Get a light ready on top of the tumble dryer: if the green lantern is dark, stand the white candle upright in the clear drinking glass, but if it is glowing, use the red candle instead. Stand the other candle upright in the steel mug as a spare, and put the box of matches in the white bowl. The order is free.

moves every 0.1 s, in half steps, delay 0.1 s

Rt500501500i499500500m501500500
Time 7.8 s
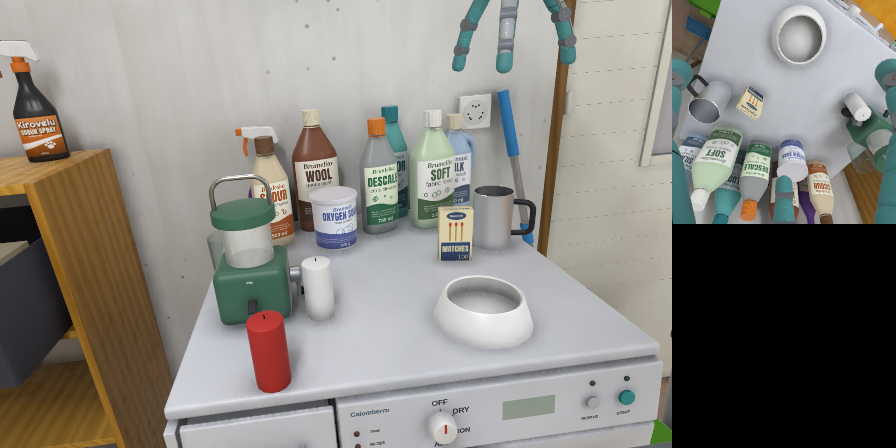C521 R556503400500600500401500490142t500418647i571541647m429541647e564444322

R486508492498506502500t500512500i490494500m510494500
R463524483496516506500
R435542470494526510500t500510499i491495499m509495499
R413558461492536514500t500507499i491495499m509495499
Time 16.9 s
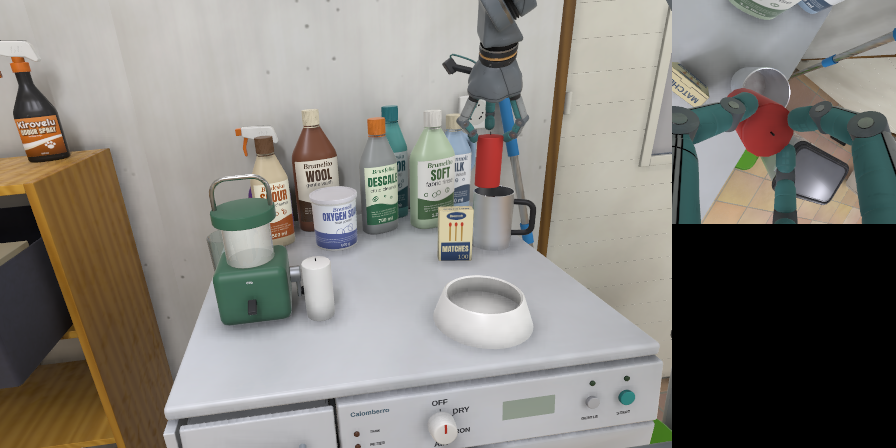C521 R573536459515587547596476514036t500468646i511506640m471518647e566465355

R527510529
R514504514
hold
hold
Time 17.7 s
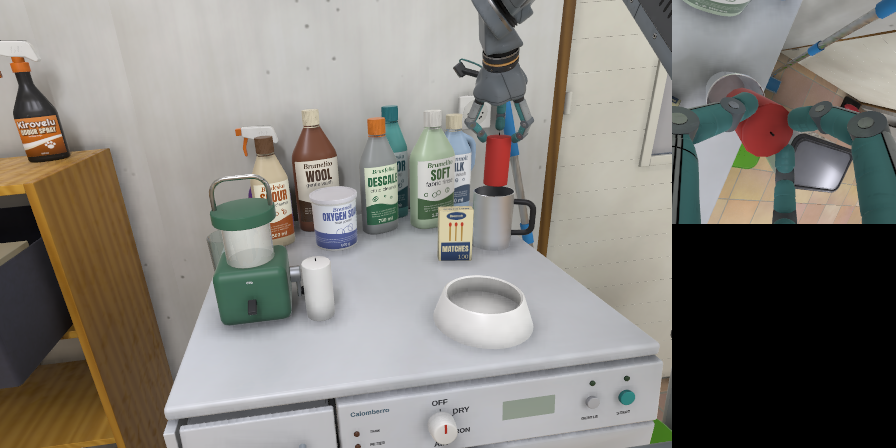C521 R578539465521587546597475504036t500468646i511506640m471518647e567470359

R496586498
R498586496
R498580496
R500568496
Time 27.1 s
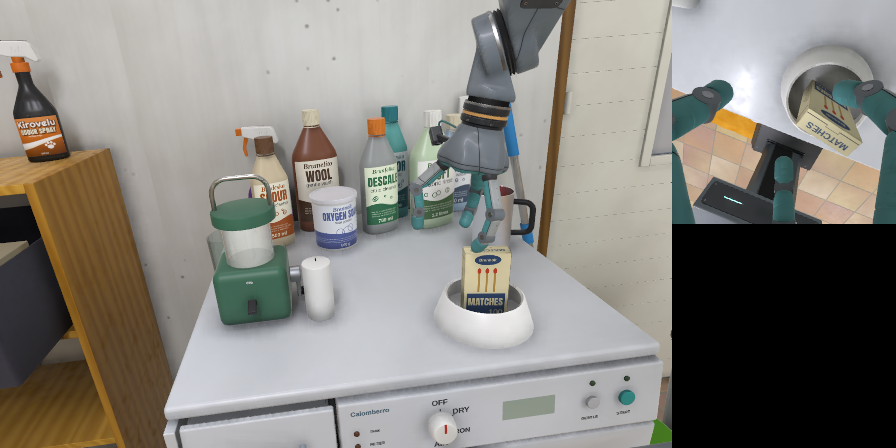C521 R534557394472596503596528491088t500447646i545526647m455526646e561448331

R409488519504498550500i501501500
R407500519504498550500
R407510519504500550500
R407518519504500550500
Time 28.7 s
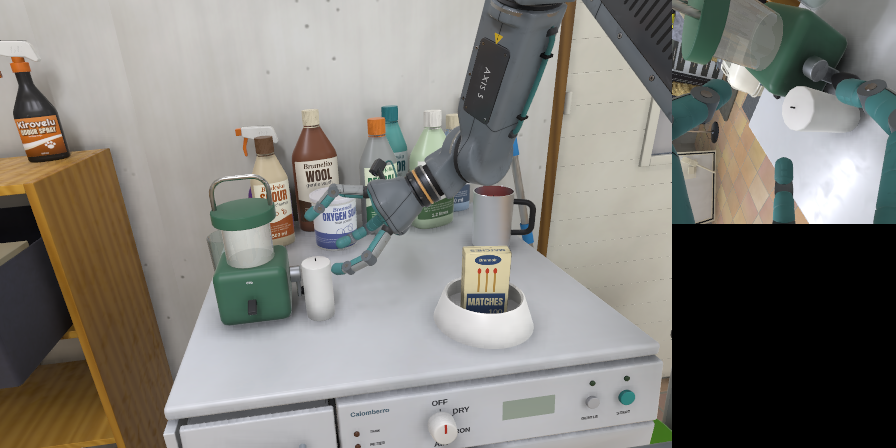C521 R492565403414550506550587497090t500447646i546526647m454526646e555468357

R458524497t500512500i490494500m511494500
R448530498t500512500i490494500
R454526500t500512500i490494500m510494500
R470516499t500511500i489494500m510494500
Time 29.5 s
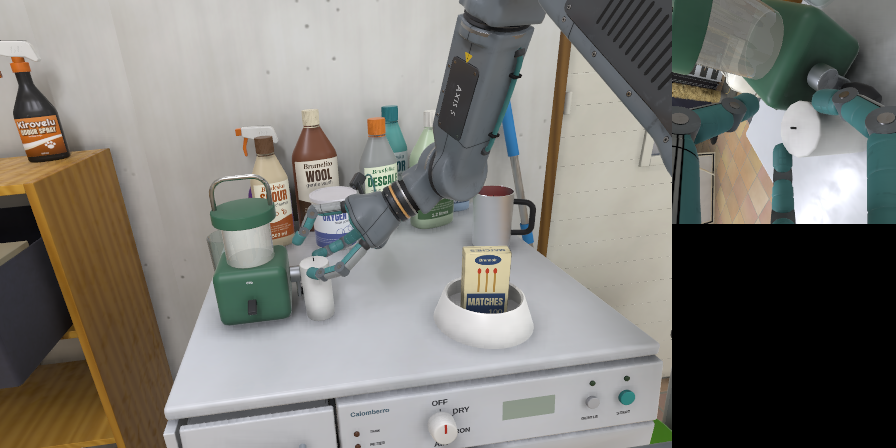C521 R483571403414550506550587497047t500472646i530515648m470515648e548472359

R502498500t500506497i484493493m516493493
Rt500511496i480491492m520491492
R502494500t500508497m519492493
R502476498t500503499i481494493
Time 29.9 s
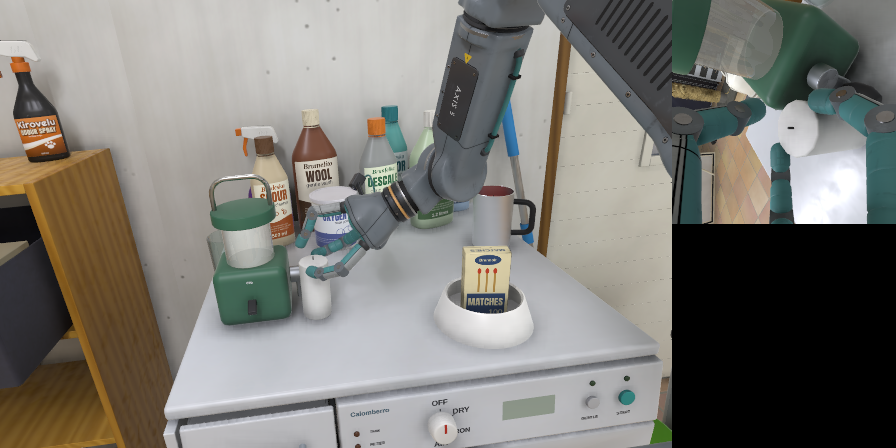C521 R483571403414550506550587497040t500479643i529511646m471511645e548472359

R504452498
R506420500
R508394508
R509378528500498500500
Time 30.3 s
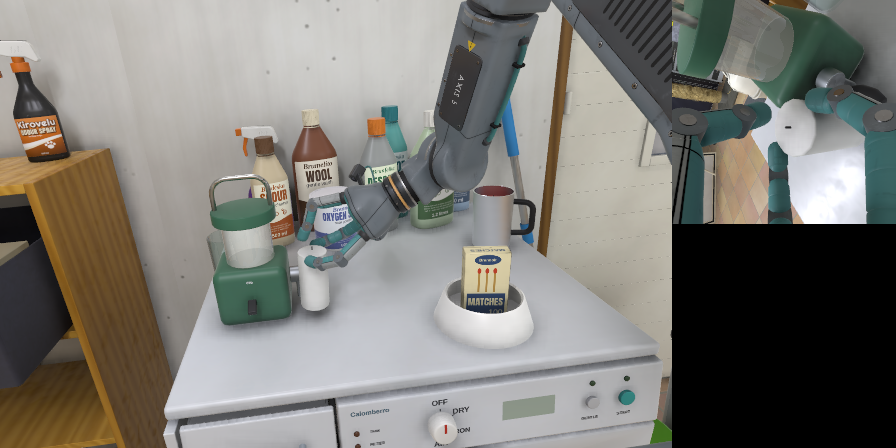C521 R484563403414550506550587497039t500480642i529511645m470510645e550466354

R506374552500494500500
R493388582500492500500
R476410605500492500500
R450436616500494500500
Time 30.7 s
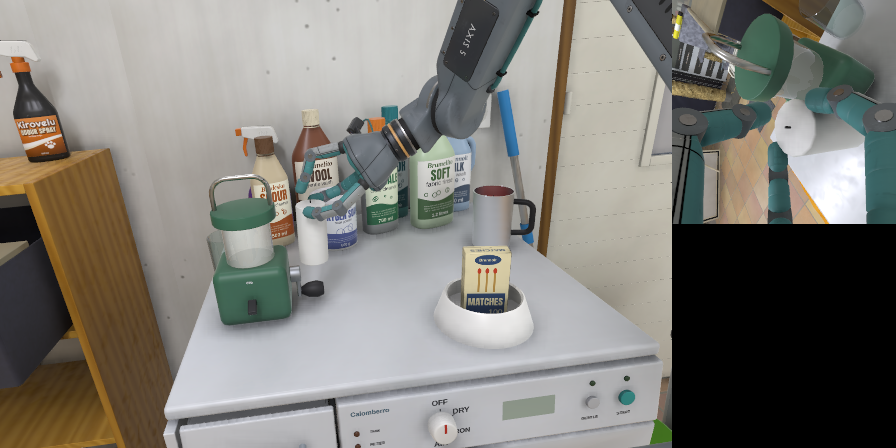C521 R483543414414550503550587498039t500480642i529510645m470510645e552464351

R428456615500494500500
R403470601500494502500
R385482586500494502500
R368494562502494502500
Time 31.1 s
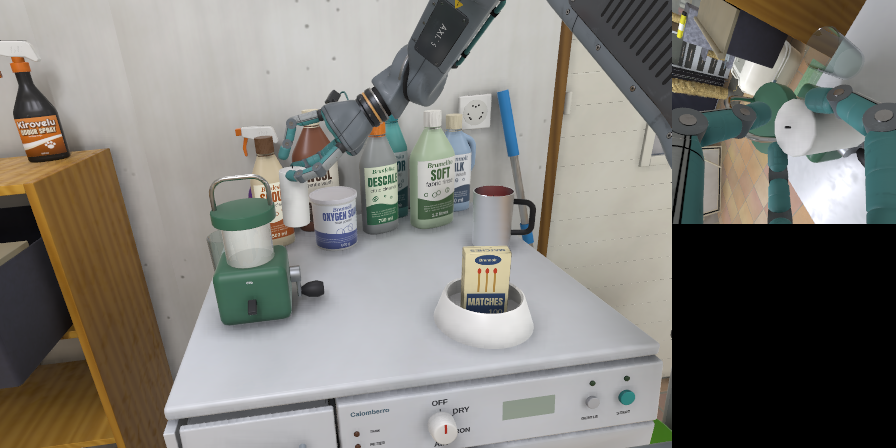C521 R470537431414550499550586500038t500480642i529510645m470510645e545477362

R361504543502494502500
R363512527
R374516516
R396518512
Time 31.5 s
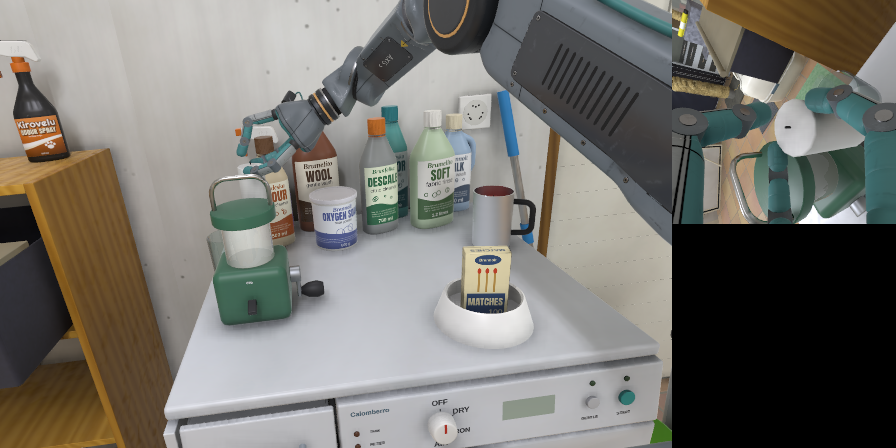C521 R449539438414551497551586501038t500480642i529510645m470510645e533493368

R422516509
R452510506
hold
hold
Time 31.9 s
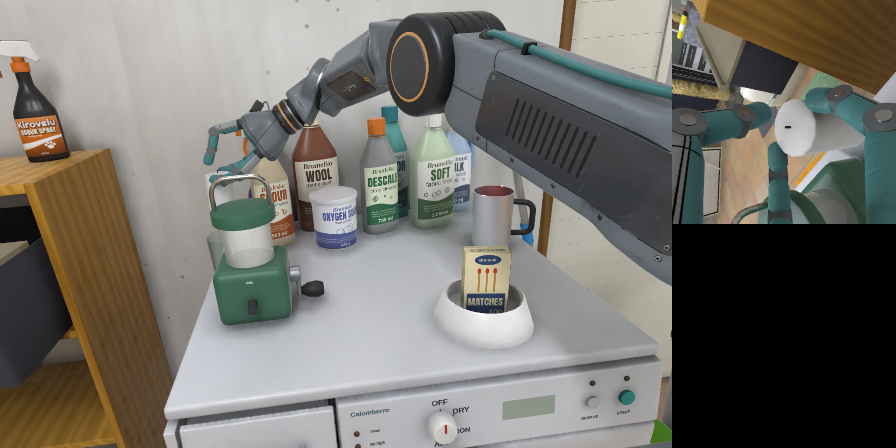C521 R439542439414550497550586502038t500480642i529510645m470510645e527504370

hold
hold
hold
hold
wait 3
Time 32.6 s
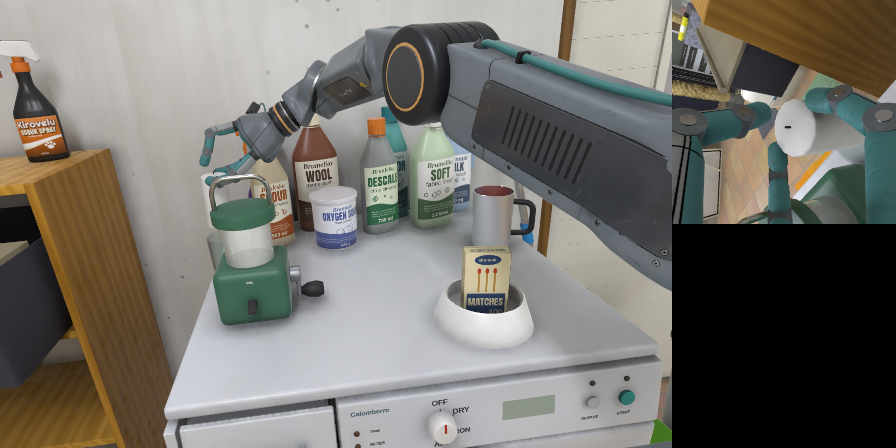C521 R438542439413550497550587502038t500480642i529510645m470510645e527504370

hold
hold
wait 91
R508508500496500500500
R512524504492500498500
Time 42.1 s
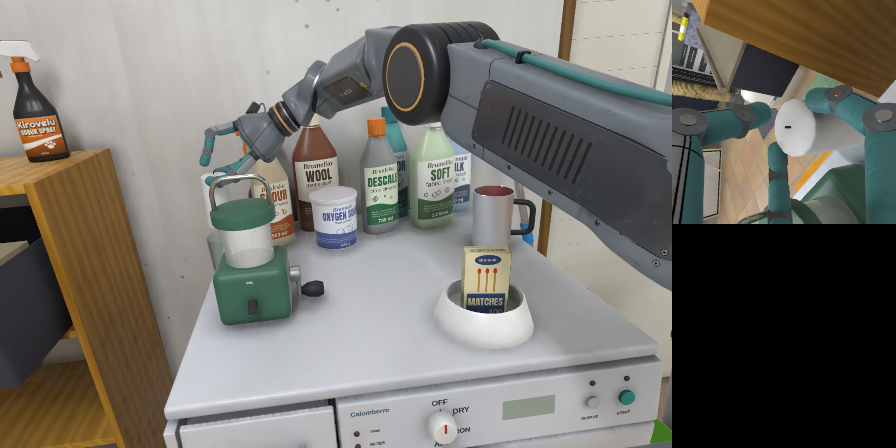C521 R438542439413550497550587501038t500480642i529510645m470510645e527504370

R512550506492500498500
R506570506492500498500
R502580504
R500580500
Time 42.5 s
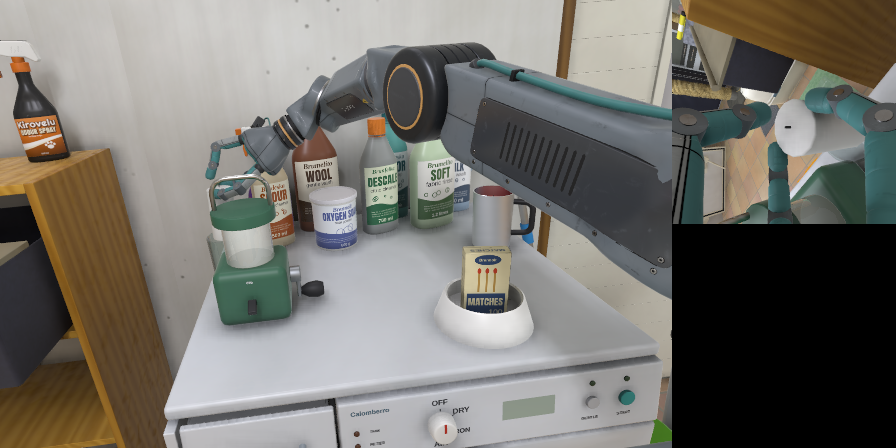C521 R439552440414550495551586497038t500480642i529510645m470510645e527512373

R500572498502500502500
R502560494504500502500
R502546492506500502500
R504534492506500500500
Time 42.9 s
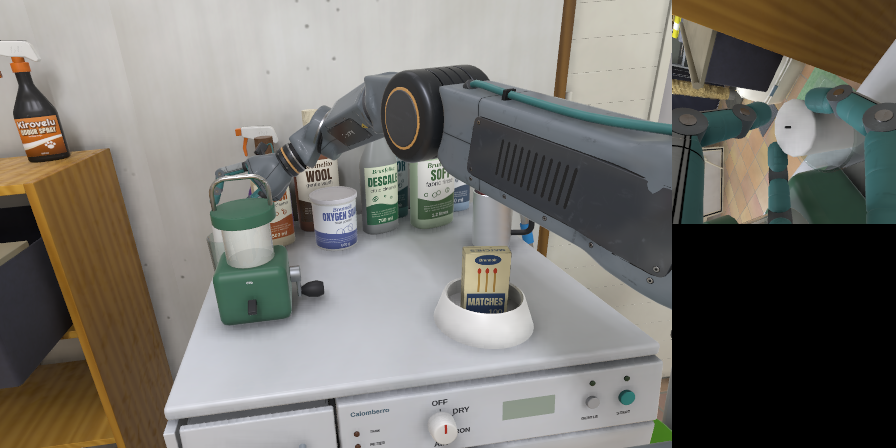C521 R439563440413550495550587499038t500480642i529510645m471510645e527515373

R502520494506500500500
hold
hold
hold
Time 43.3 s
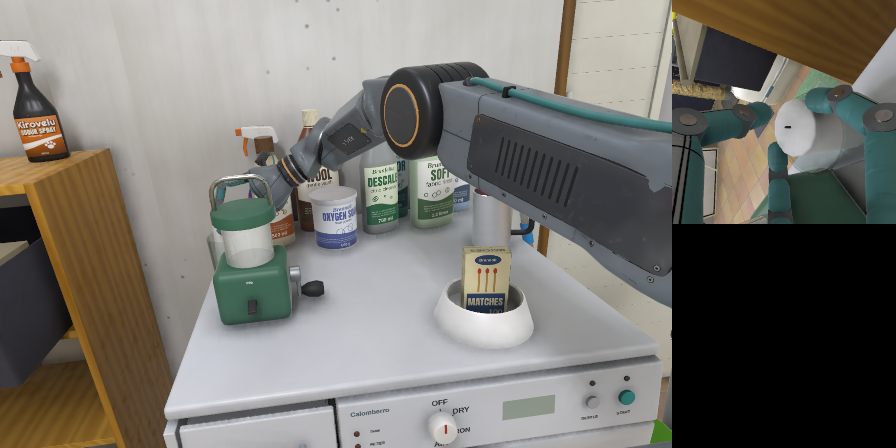C521 R439566439414550496550587501038t500480642i529510645m470510645e526514373

hold
hold
hold
hold
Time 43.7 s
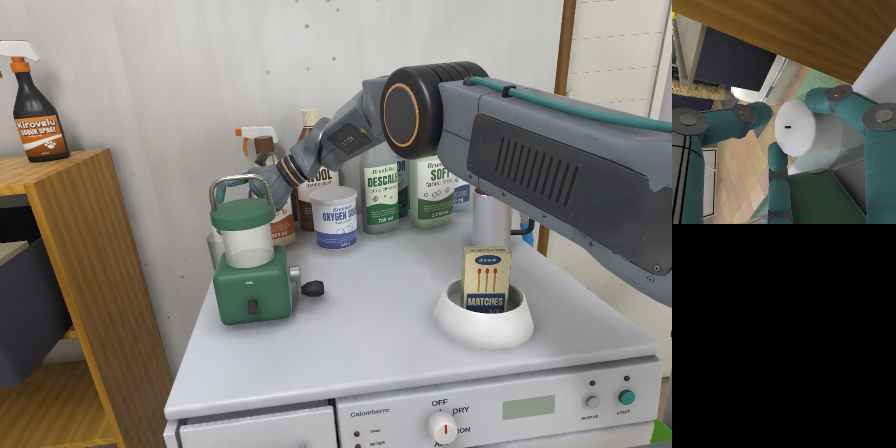C521 R439566439414550496550586501038t500480642i529510645m470510645e526514373

hold
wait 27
R504494498i483494494m517494494
Rt500493502i490498497m510498497
Rt500480504i505507501m496506501
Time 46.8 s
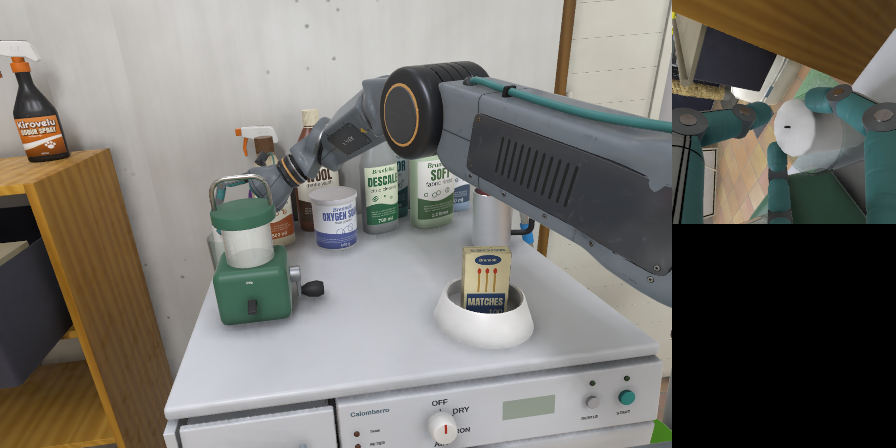C521 R439566439414550496550586501039t500479643i529509645m470509645e526514373

R506492498t500472504i515513501m486513501
R518482503t500477502i516513501m484513501
R538468509i511510500m489511500
R571456520i504505500m496506500
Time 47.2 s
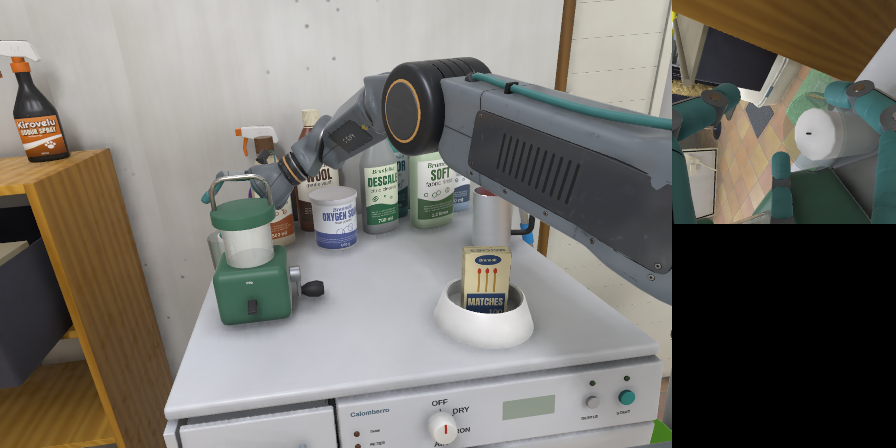C521 R442563440414550496550586501084t500450647i544524647m456524646e528512373

R599446525t500499500i500502500
R621436526
R629428524
R629416518
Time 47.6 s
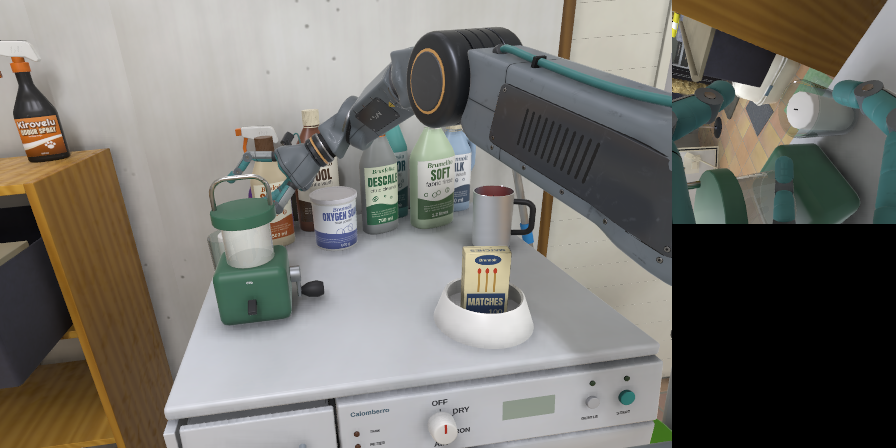C521 R458555444413550497550587501085t500449647i544525647m456526646e537503374

R625410514
R608412508
R588422503
R556446500
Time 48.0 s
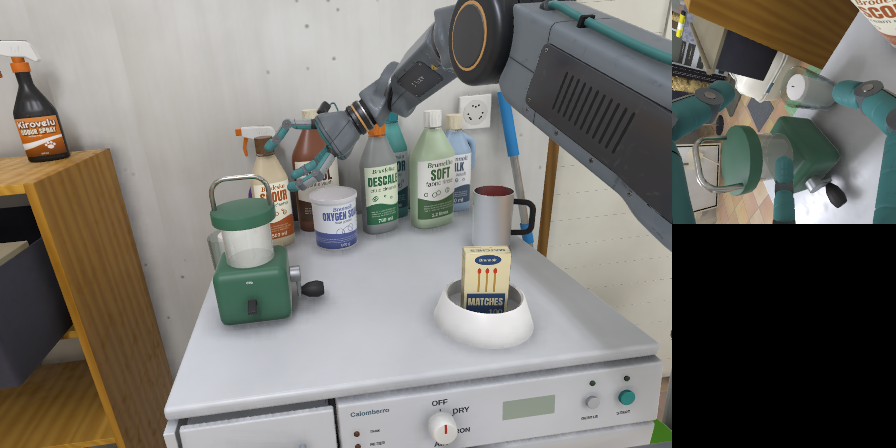C521 R475542446413550497550587501085t500449647i544525647m456526646e547494373

hold
hold
hold
hold
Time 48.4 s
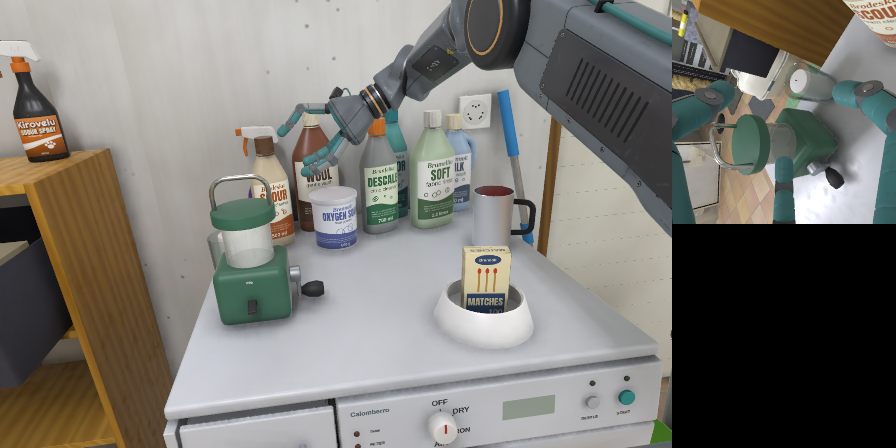C521 R479538446414550496550586501085t500449647i544525647m456526646e549492372

R502496498
hold
hold
R502496498
hold
R502496496
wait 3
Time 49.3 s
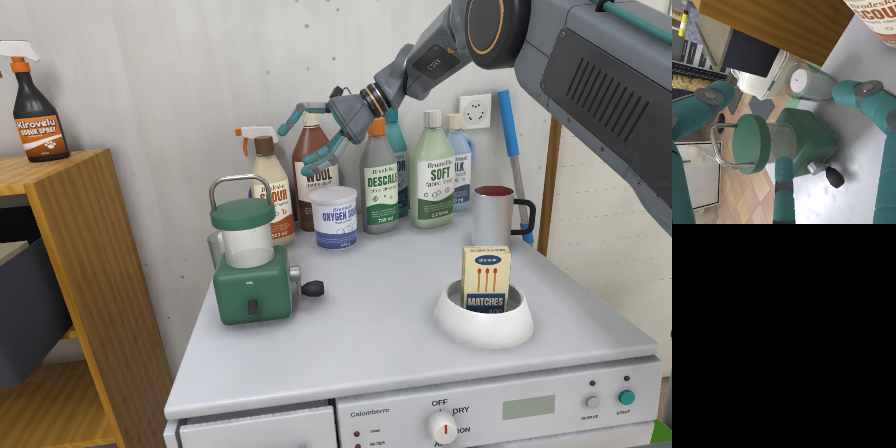C521 R479538446414550496550586501085t500449647i544525647m456526646e549491372

hold
hold
hold
hold
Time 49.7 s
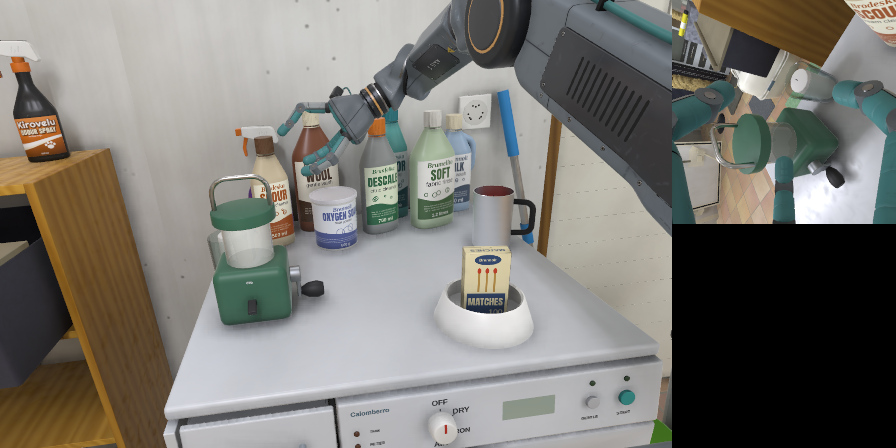C521 R479538446414550496550586501085t500449647i544525647m456526646e549491372

hold
hold
hold
hold
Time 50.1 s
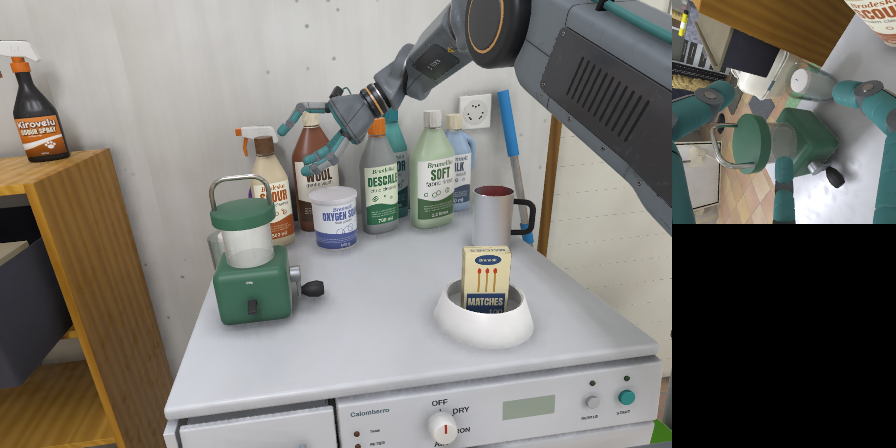C521 R479538446414550496550586501085t500449647i544525647m456526646e549491372

done
